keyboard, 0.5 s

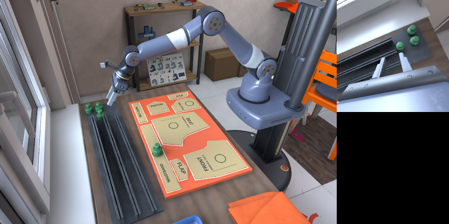R -258 588 858, -51 85 -12, -27 -2 96, 38. Base. Camera 1450, 0 61 79, 100 0 0

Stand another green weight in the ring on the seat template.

> a73 f29 w69 k2 e7 j3
